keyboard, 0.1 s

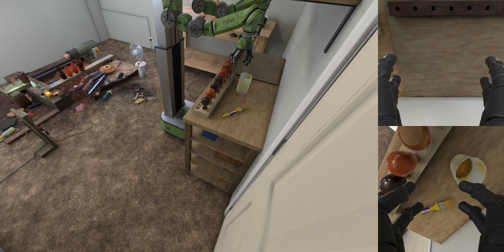R 332 477 963, 1 100 0, 98 -1 18, 63, tips 19 -45 147, 18 34 147, -18 36 147, -18 -37 147. L 531 463 1378, -1 100 0, 50 0 87, 126, tips 19 74 147, 18 -74 147, -18 -74 147, -18 74 147. Base. Camera 1514, 1 75 66, 100 -1 0

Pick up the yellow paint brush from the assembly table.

R> a2 f6 s9 q4 x11 thumb 0 3 0 index 0 -2 0
